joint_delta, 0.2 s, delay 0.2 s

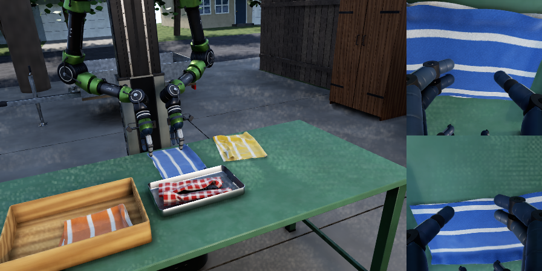R joints -50 -27 103 -37 -55 -114, 273 -72 89, 0 0 -100, -100 0 0, 53, tips 0 -36 145, 12 34 146, -12 35 147. L joints -51 -26 103 -38 -55 -113, 274 69 89, 0 -1 -100, 100 -1 0, 53, tips 0 36 145, 12 -35 147, -12 -34 147. Torso joints 838. Base. Camera 1536 -300 673, -86 34 -39, 38 92 -5

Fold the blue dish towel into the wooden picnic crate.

R504497502501505498501t500500500i500500500m500500500 L495502499498495503501t500500500i500500500m500500500 B501563500
